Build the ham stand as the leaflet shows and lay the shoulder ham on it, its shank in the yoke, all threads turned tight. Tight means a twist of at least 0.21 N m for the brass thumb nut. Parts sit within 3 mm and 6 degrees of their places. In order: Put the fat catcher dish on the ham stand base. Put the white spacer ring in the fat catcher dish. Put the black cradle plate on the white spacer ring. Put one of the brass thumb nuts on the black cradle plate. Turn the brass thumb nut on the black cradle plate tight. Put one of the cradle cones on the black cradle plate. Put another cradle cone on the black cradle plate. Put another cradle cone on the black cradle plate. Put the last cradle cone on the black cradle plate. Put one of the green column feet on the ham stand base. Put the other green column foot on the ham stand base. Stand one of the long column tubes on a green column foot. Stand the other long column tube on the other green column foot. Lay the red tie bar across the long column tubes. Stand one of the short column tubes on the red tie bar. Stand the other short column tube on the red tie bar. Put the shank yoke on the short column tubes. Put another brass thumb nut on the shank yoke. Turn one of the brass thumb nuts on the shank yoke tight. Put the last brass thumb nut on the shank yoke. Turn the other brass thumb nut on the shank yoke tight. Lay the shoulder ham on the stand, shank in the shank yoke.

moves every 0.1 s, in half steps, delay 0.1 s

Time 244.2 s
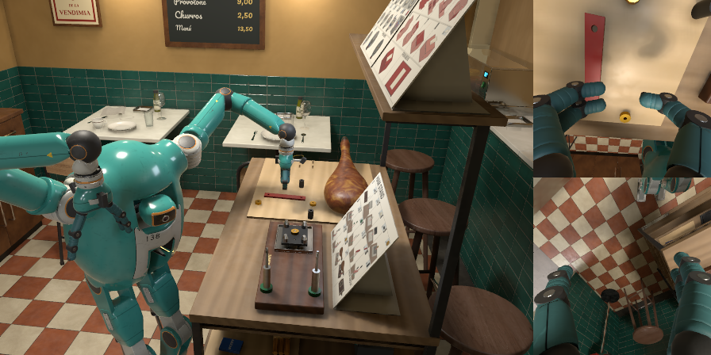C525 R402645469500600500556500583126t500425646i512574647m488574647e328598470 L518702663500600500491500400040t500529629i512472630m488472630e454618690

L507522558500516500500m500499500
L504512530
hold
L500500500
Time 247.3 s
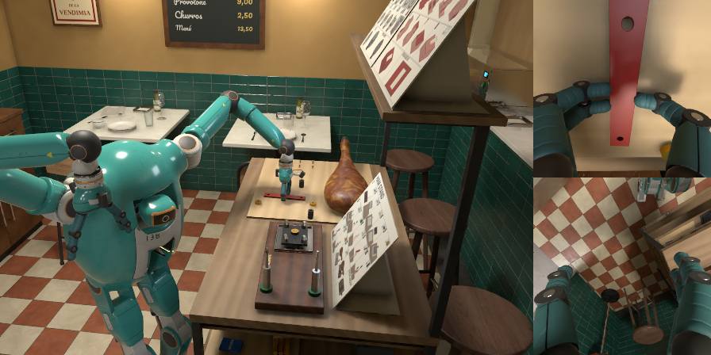C525 R402645469500600500556500583126t500425646i512574647m488574647e328598470 L519721671500600500483500401025t500522628i512480630m488480629e460620688

L503448480500498500500t500492497i500508498m500507498
L504438458500496500500e486498507
L508438428500494500500
L511442406500492500500
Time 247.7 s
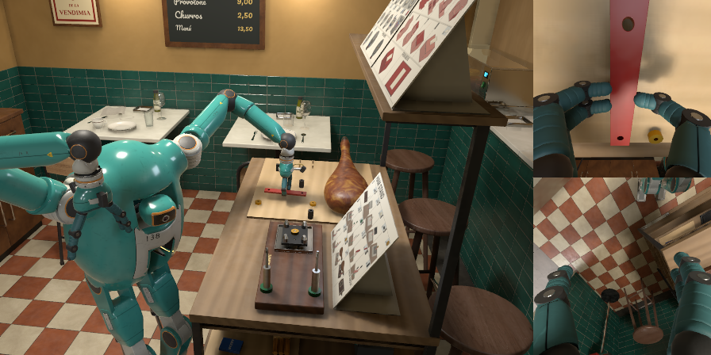C525 R402645469500600500556500583126t500425646i512574647m488574647e328597470 L519710665501600500486500401025t500522629i512481630m488481630e458619689

L512448394500492502500
L512450390500492502500
L512454390500492500500
L512458390500492500500
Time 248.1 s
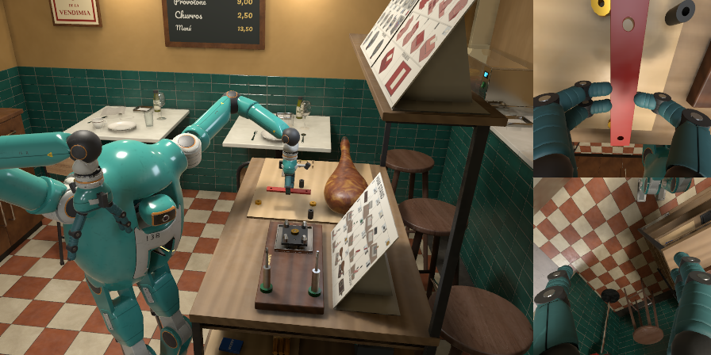C525 R402645469500600500556500583126t500425646i512574647m488574647e328597470 L522699643500600500492500400025t500522629i512481630m488481630e467621685

L512466394498494502500
L511472400498494500500
L508480422500494500500
L505488446500496500500
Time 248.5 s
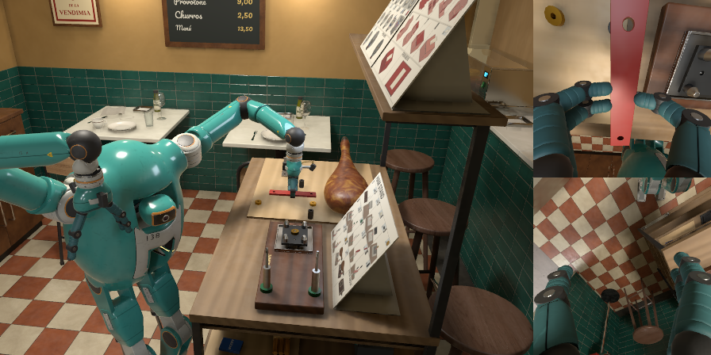C525 R402645469500600500556500583126t500425646i512574647m488574647e328597470 L525692621501600500496500400025t500522629i512481630m488481630e479625677

L503496474
L500500492
L500500500
hold
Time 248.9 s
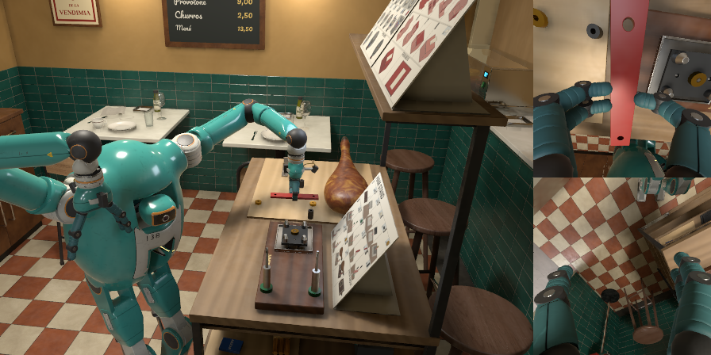C525 R402645469500600500556500583126t500425646i512574647m488574647e328597470 L526691616500600500498500400025t500522629i512481630m488481630e482625675

B500500499
B502496489
B507490472
B511483454
B512479445
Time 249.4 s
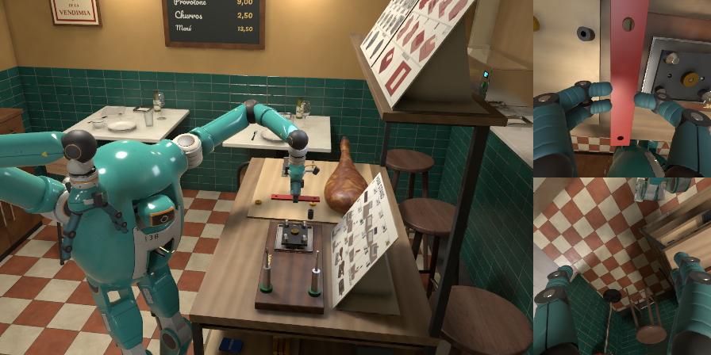C525 R396645466500600500560500580126t500425646i512574647m488574647e319597470 L528691606500600499492499400025t500522629i512481630m488481630e489625663

B512479445
B510483454
B507489471
hold
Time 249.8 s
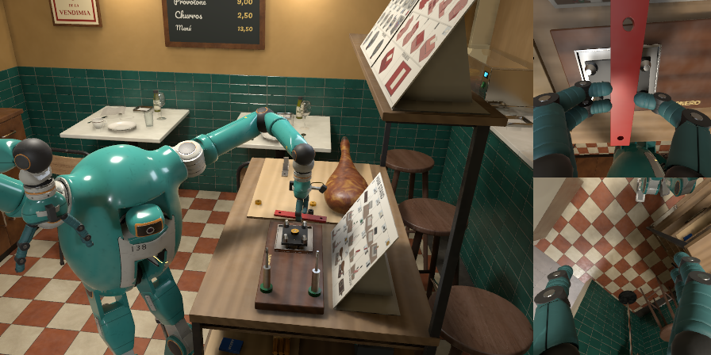C525 R378646455500600501572499570126t500425646i512574647m488574647e305597471 L529691573500600500477500403025t500522629i512481630m488481630e499625639

hold
hold
hold
hold
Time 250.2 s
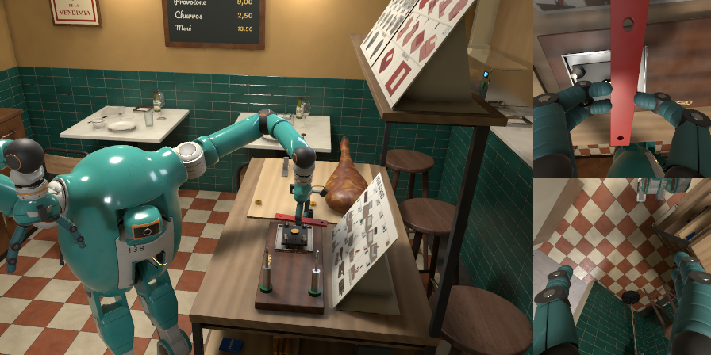C525 R377645455500600500572500570126t500425646i512574647m488574647e305597471 L529691573500600500477500403025t500522629i512481630m488481630e498625639

hold
hold
hold
L497488482500498500500
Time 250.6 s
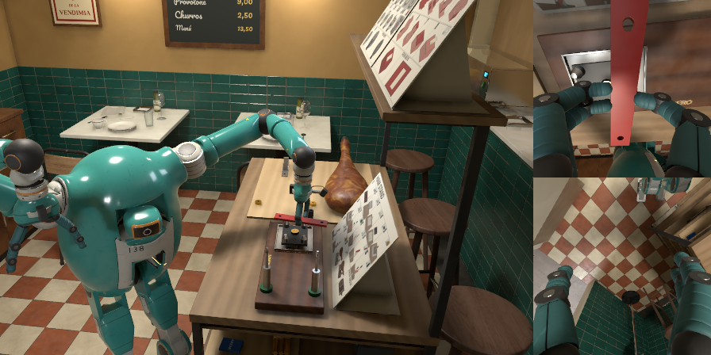C525 R377645455500600500572500570126t500425646i512574647m488574647e305597471 L529691572500600500477500403025t500522629i512481630m488481630e498625639

L496476458
L494466430500496500500
L493462411500492500500
L492460397500492500500
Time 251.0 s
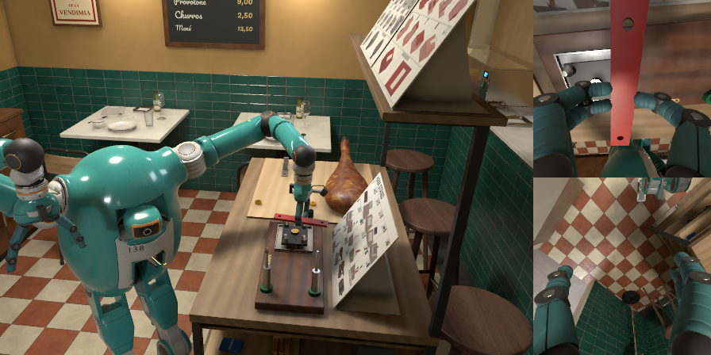C525 R377645455500600500572500570126t500425646i512574647m488574647e305597471 L528686562500600500479500402025t500522629i512481630m488481630e504627629

L490462391500492500500
L488466389500492500500
L488470389500492500500
L490478393500492500500e510494398
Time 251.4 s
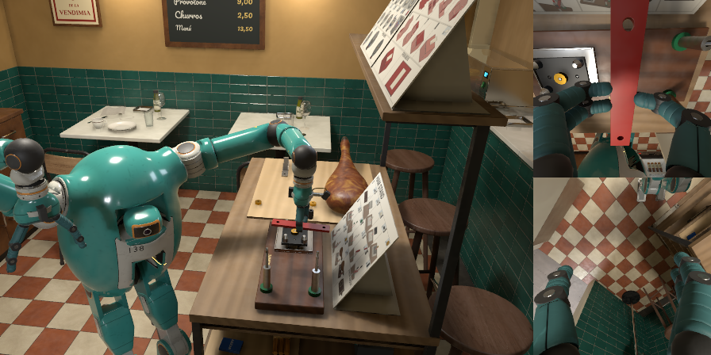C525 R377645455500600500572500570126t500425646i512574647m488574647e305597471 L527678538500600500486500401025t500522629i512481630m488481630e511628607

L491484403500492500500
L492490425500494498500t500490496i500508497m500507498
L495496448500496498500
L497498474
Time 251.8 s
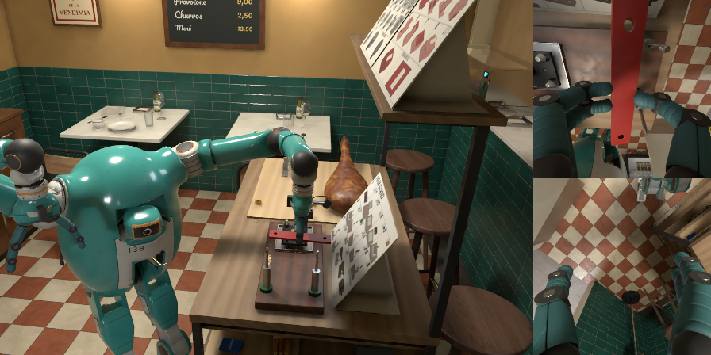C525 R377646455500600500572500570126t500425646i512574647m488574647e305597471 L525675519500600500491500400024t500522630i512481630m488481630e511628590

hold
L502500502498500500500
hold
L498500498
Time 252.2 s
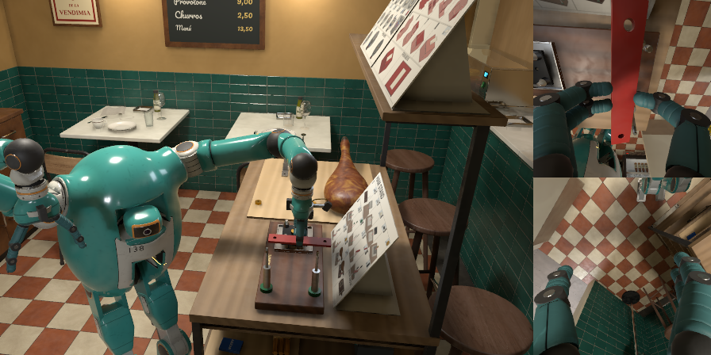C525 R377645455500600500572500570126t500425646i512574647m488574647e305597471 L525675517500600500491500400024t500522630i512481631m488481630e511628589

L487502487498500500500
L475502475494500500500
L472502470492500500500
L475504475494500498500
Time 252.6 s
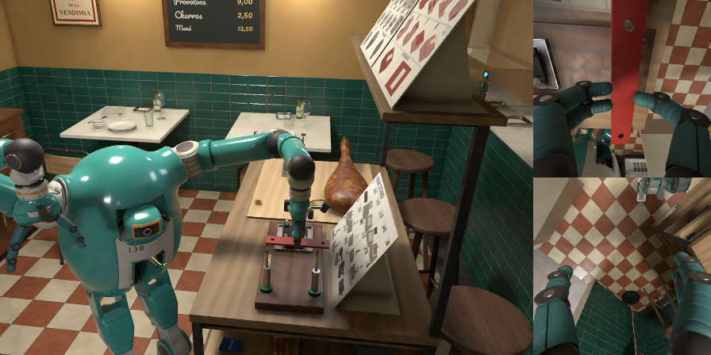C525 R377645455500600500572500570126t500425646i512574647m488574647e305597471 L522675514501600497491497400024t500522630i512481631m488481631e511628587

L487506485
L496508496498500500500
L500512500
L500516502
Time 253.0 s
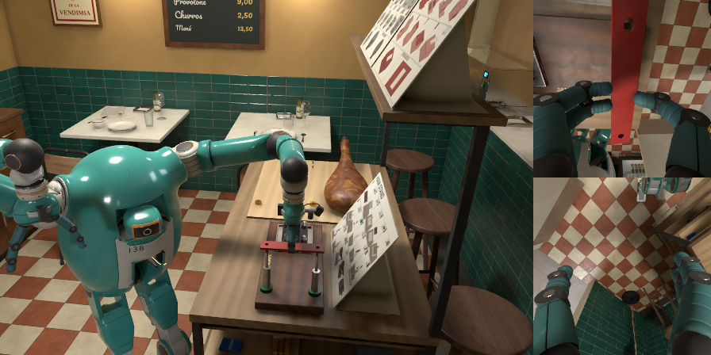C525 R377645455500600500572500570126t500425646i512574647m488574647e305597471 L519677511501600495491495401024t500522630i512481631m488481631e511629587

L500530500
L500548500
L500560500
L500560500
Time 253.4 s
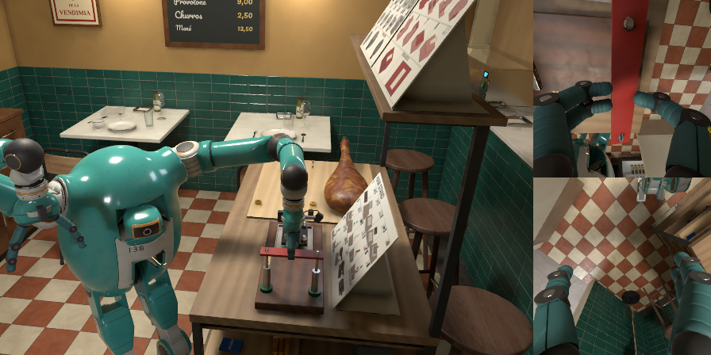C525 R377646455500600500572500570126t500425646i512574647m488574647e305597471 L519685511501600495491495401024t500522630i512481631m488481631e512633587

L500548500
L500530500
L500514500
Lt500489493
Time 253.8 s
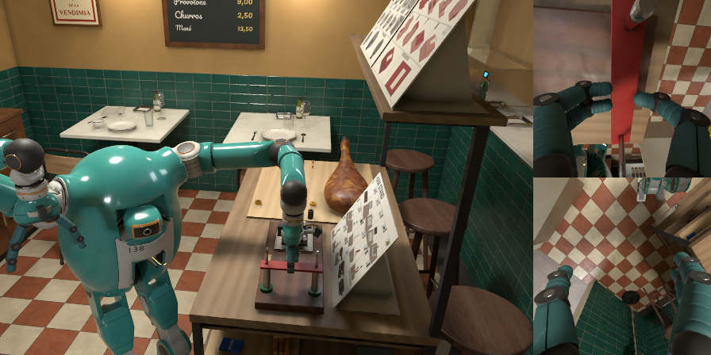C525 R377645455500600500572500570126t500425646i512574647m488574647e305597471 L519694511501600494491495401024t500522630i512481631m488481631e512636588

hold
hold
Lt500495497i500504498m500504499
Lt500500501i500501500m500501500
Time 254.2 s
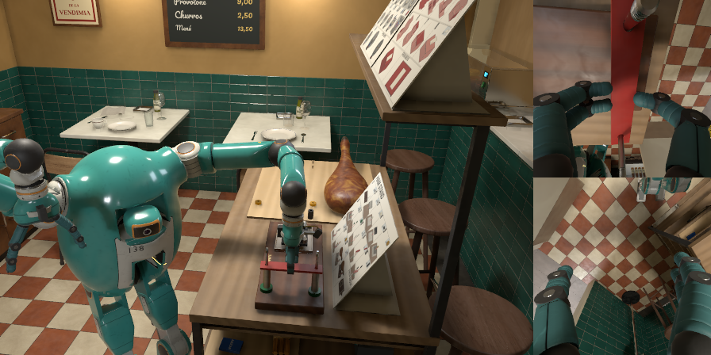C525 R377646455500600500572500570126t500425646i512574647m488574647e305597471 L519694511501600494491494401024t500522630i512481631m488481631e512636588

Lt500502500i500499500m500499500
Lt500503500i500497500m500497500
Lt500504500i500495500m500495500
Lt500508501i500492500m500492500
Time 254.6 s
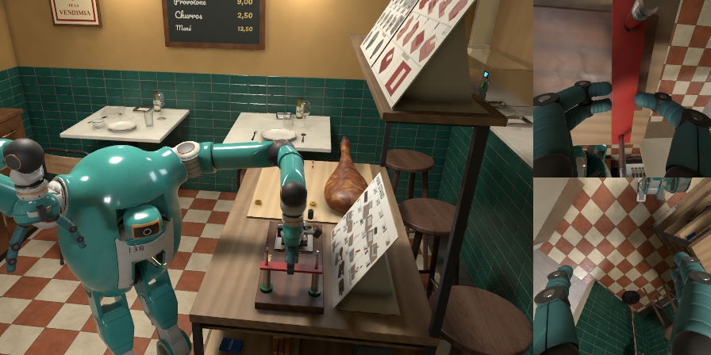C525 R377646455500600500572500570126t500425646i512574647m488574647e305597471 L519694511501600495491495401028t500524630i512479631m488479631e512636588

Lt500505500
hold
Lt500500499
hold
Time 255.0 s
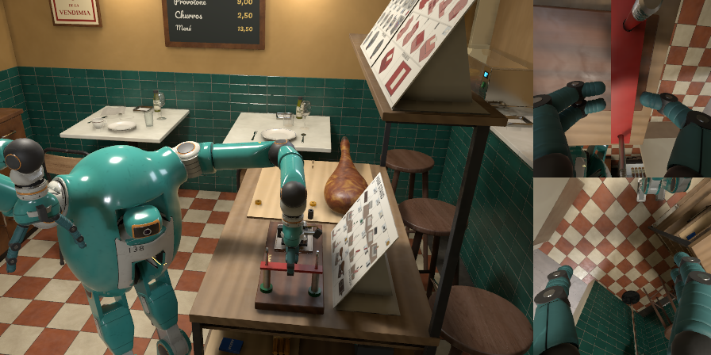C525 R377645455500600500572500570126t500425646i512574647m488574647e305597471 L519694511501600495491495401040t500530629i512472631m488472631e512636588

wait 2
L500488500
L498466502
L500440504
L500420504
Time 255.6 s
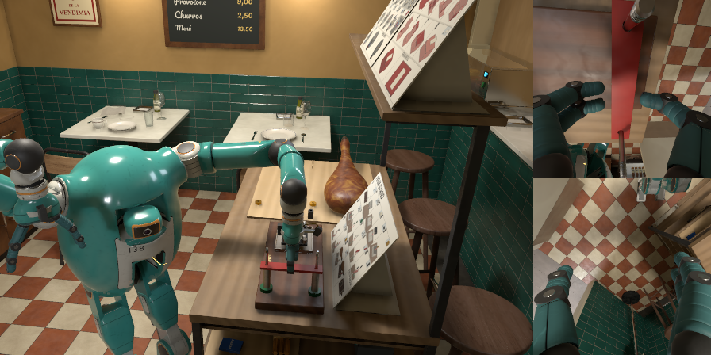C525 R377645455500600500572500570126t500425646i512574647m488574647e305597471 L519690511501600495491495401040t500530629i512472631m488472631e512633588

L500422504
L498438502
L498460502
hold
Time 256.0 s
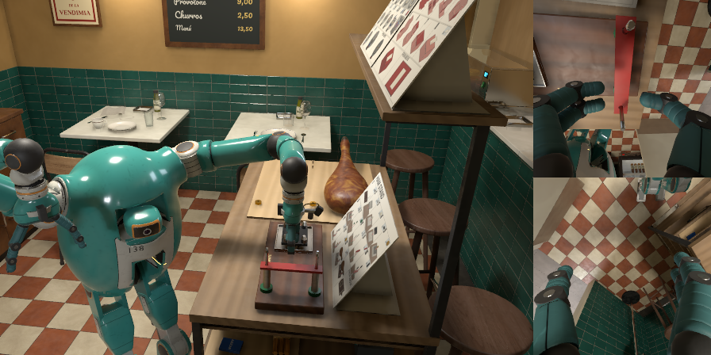C525 R377645455500600500572500570126t500425646i512574647m488574647e305597471 L519675512501600494491494401040t500530629i512472631m488472631e511628588

hold
hold
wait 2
Lt500505506i500495505m500495505
Lt500519515i500480514m500480514
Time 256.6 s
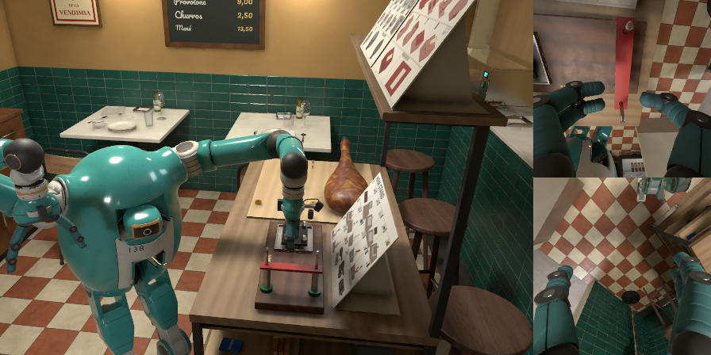C525 R377645455500600500572500570126t500425646i512574647m488574647e305597471 L519674512501600494491495401041t500530630i512472631m488472631e511628588

Lt500535516i500465515m500465515
Lt500533510i500462509m500462509
Lt500527502
Lt500514499i500487500m500487500
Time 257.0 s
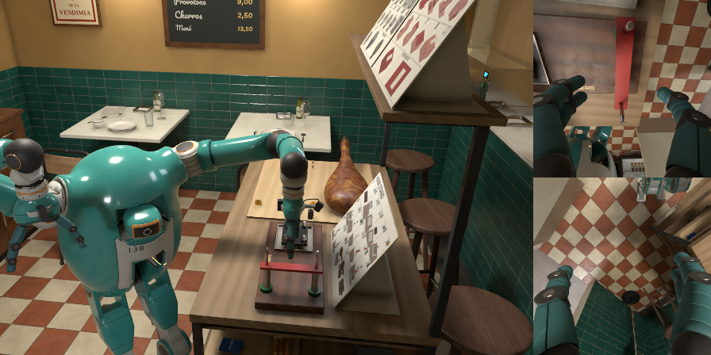C525 R377645455500600500572500570126t500425646i512574647m488574647e305597471 L519674512501600494491495401115t500565647i512433647m488433647e511628588

Li500496500m500496500
hold
L502498504t500496500i500505500m500505500
L507498524t500488500i500512500m500512500
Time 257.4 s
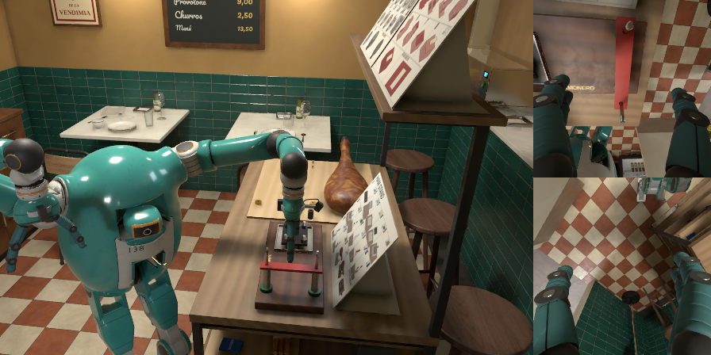C525 R377645455500600500572500570126t500425646i512574647m488574647e305597471 L519674512501600495491495401126t500574646i512427647m488427647e511628588

L513500553502500500500m500511500
L521504585t500490499i500510499m500511499e502492580
L524506607t500493499i500510499m500511499e496492602
L527512622t500494500i500511500m500511500e488494614
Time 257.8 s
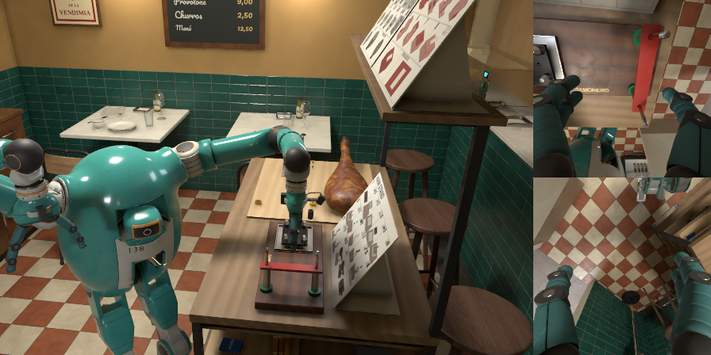C525 R377646455500600500572500570126t500425646i512574647m488574647e305598471 L523674529501600496491496400101t500560646i512442647m488443646e511627604

L527514624502500502500t500495500i500512500m500512500
L527518626t500494500i500513500m500513500
L529522622502502500500t500492500i500512500m500512500
L529522622502502500500t500492500i500512500m500512500
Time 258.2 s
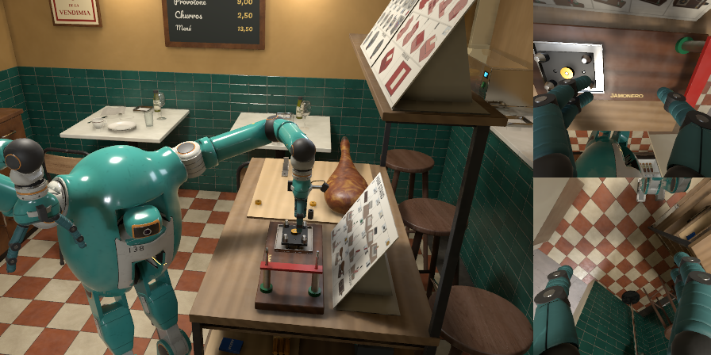C525 R377646455500600500572500569126t500425646i512574647m488574647e305597471 L528678556501600496491496400079t500553646i512456647m488457646e504626628

L527524624t500491500i500512500m500512500
L527528624502500500500t500491500i500512500m500512500
L529530624t500491500i500512500m500512500
L527530622502502500500t500491500i500510500m500505500
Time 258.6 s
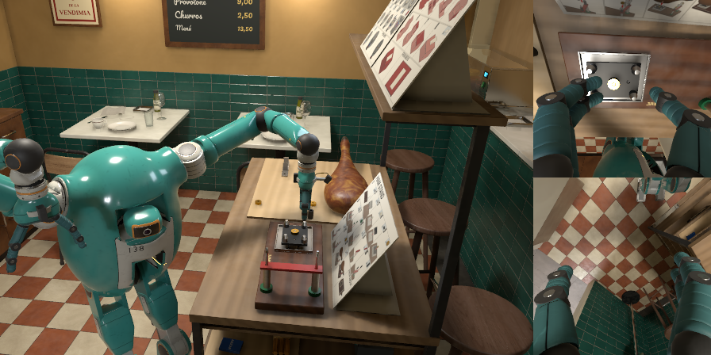C525 R377645455500600500572500570126t500425646i512574647m488574647e305597471 L534684583501600497490497401055t500542646i512470647m488471647e493623646

L527528622504502500500t500488500i500505500m500505500
L527528622t500488500i500504500m500504500
L527530622t500488500i500502500e460492534
L526536616502500500500t500497499i500504499m500504499e469498526
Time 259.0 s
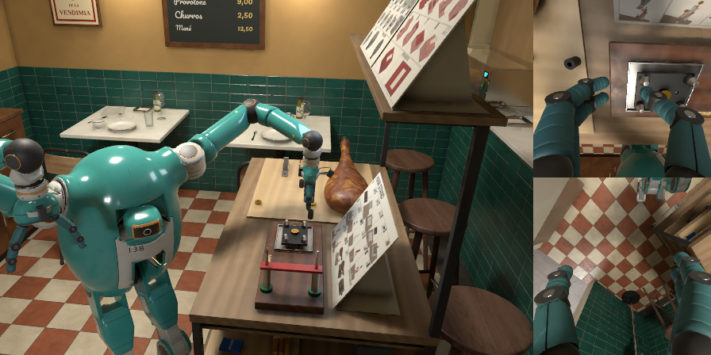C525 R377645455500600500572500569126t500425646i512574647m488574647e305597471 L539690609500600499489499401035t500529646i512476647m488476647e482619655

L524540603t500497500i500501500m500501500e479498517
L518540579t500496499i500503500m500503500e490498507
L511532553t500490498i500506499m500506499e496500504
L505520524t500499500i500501500m500501500
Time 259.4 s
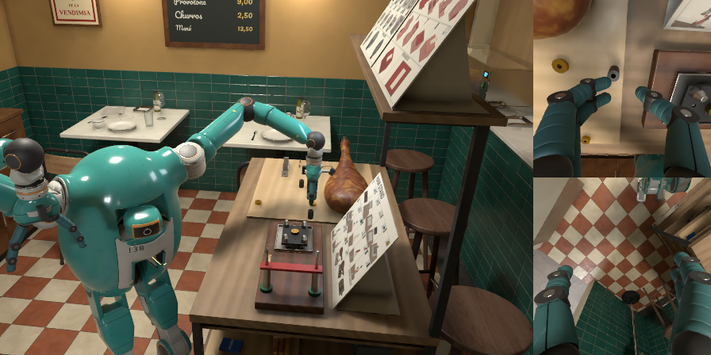C525 R377645455500600500572500570126t500425646i512574647m488574647e305597471 L543698627500600499489499401026t500523645i512480646m488480646e479619657

L502506508t500501501i500497501m500497501
Li500496501m500496501
L500500500502500500500
hold
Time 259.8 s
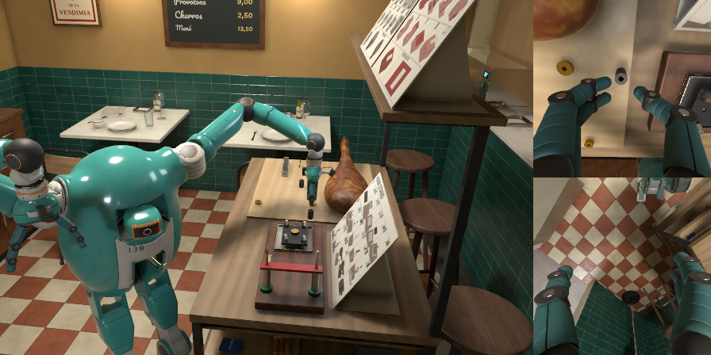C525 R377645455500600500572500570126t500425646i512574647m488574647e305597471 L543699628500600500489500401029t500524646i512478647m488478647e479619657

L500502498
L500520498
L500538498
L500550498
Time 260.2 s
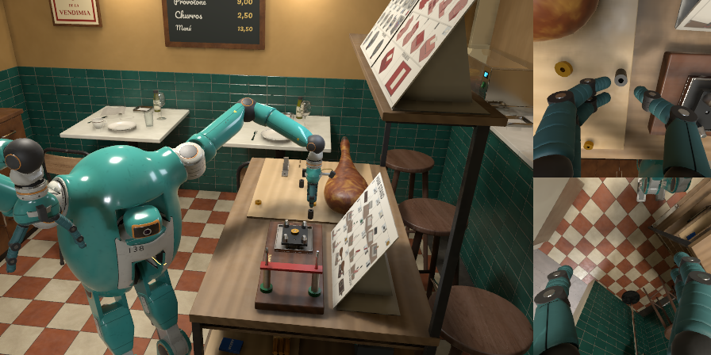C525 R377645455500600500572500570126t500425646i512574647m488574647e305597471 L543703628500600500489500401030t500524646i512478647m488477647e480620657

L500550500
L498542500
L500528500
L500514500
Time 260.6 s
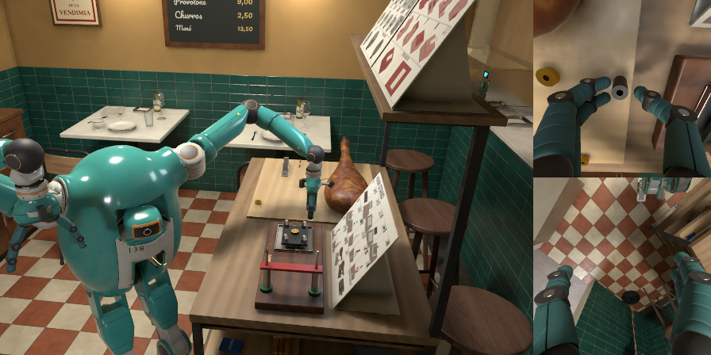C525 R377645455500600500572500570126t500425646i512574647m488574647e305597471 L543712628500600500489500401030t500524646i512478647m488477647e483621655

L500504500
hold
hold
Lt500495500i500505500m500505500
Li500506500
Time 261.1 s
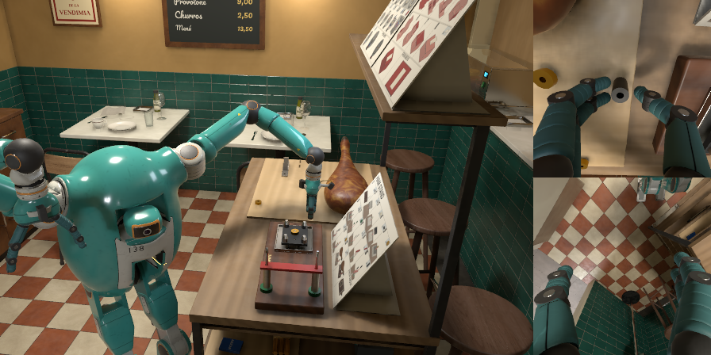C525 R377645455500600500572500570126t500425646i512574647m488574647e305597471 L543712628500600500489500401028t500523646i512478647m488478647e483621655

Lt500494500m500506500
Lt500495500i500506500m500506500
Lt500495500i500506500m500506500
Lt500495500i500506500m500506500
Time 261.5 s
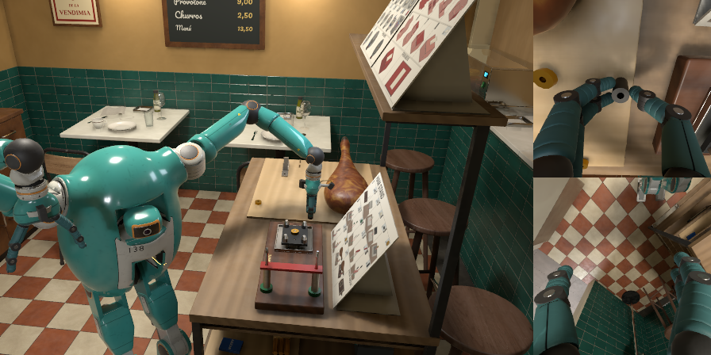C525 R377645455500600500572500570126t500425646i512574647m488574647e305597471 L543712628500600500489500401015t500517646i512485647m488485647e483621655

Lt500499499i500502499m500501499
Lt500495498i500504498m500504498
Lt500491496i500506497m500506497
Lt500488495i500508497m500509497
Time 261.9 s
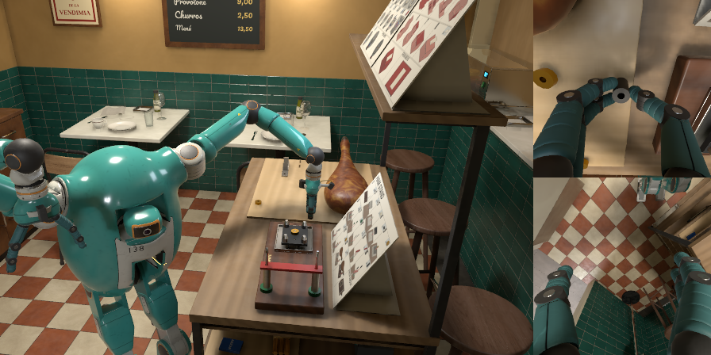C525 R377645455500600500572500570126t500425646i512574647m488574647e305597471 L543712628500600500489500401012t500516645i512487647m488486647e483621655

L500496500
L500482500i500508497
L500462494
L496446470
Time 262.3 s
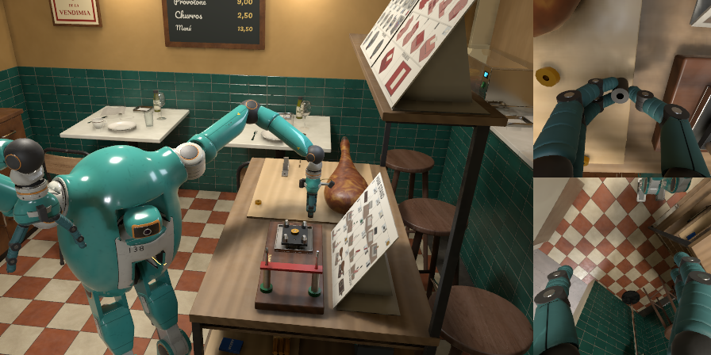C525 R377645455500600500572500570126t500425646i512574647m488574647e305597471 L543708627500600500489500401011t500515645i512487647m488486647e482620656

L493438442
L489434413
L486436395
L486440385
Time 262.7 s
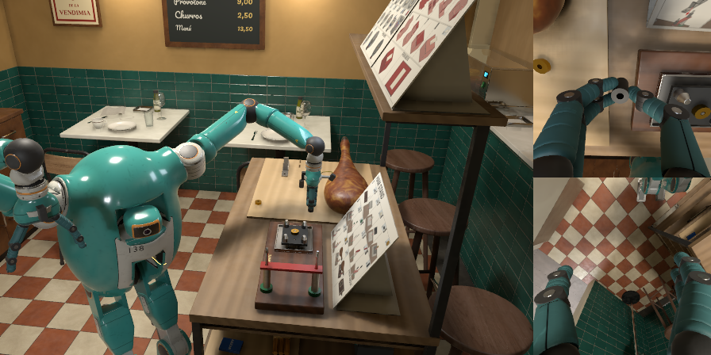C525 R377645455500600500572500570126t500425646i512574647m488574647e305597471 L541695610500600500489500401011t500515645i512487647m488486647e484620654

L486448381
L485456379
L483462375
L483464375
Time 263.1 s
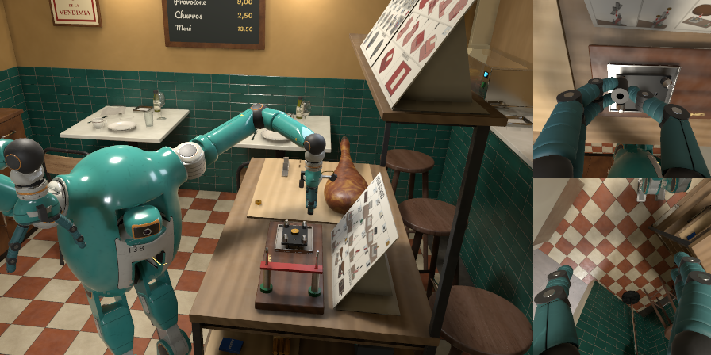C525 R377645455500600500572500570126t500425646i512574647m488574647e305597471 L538685584500600500489500401011t500515645i512487647m488486647e495624644

L485464375e555514417
L485466375500498502500e551506409
L483464375
L483468377
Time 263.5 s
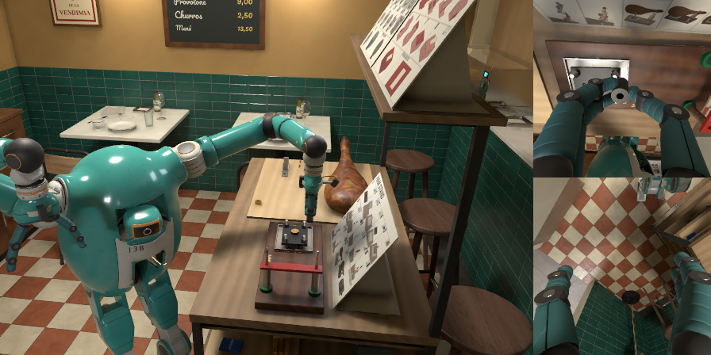C525 R377645455500600500572500570126t500425646i512574647m488574647e305597471 L535677557499600500490500400011t500515645i512487647m488486647e506626624

L483466375
L483468375
L483468377
L485472379
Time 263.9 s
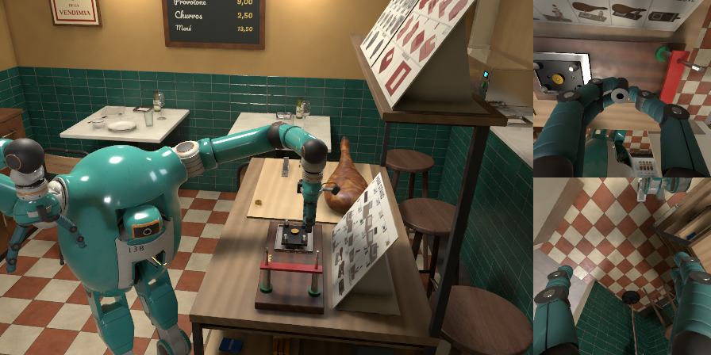C525 R377645455500600500572500570126t500425646i512574647m488574647e305597471 L532670530499600500490500400011t500515645i512487647m488486647e511626599

L486480385
L489490411
L491498437
L496500470498498498500
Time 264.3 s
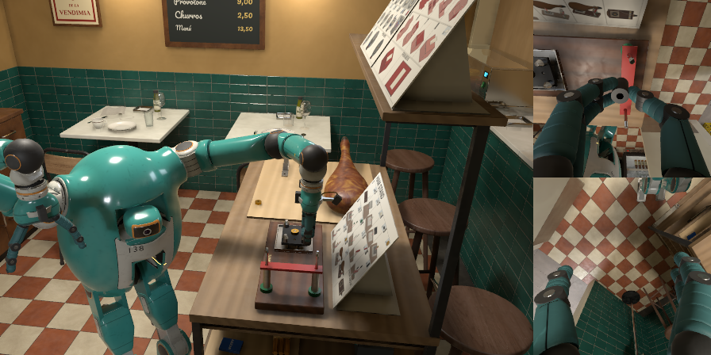C525 R377646455500600500572500570126t500425646i512574647m488574647e305597471 L530667510499600500490500400011t500515645i512487647m488486647e509626579

hold
hold
L500500500
L502502498
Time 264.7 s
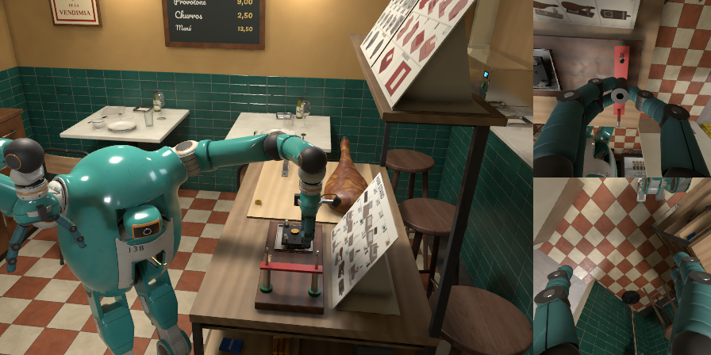C525 R377645455500600500572500570126t500425646i512574647m488574647e305597471 L530667509500600500491500400011t500515645i512487647m488486647e508626578

L516504497502500500500
L532508498506500500500
L536508496506500500500
L532508496506500500500
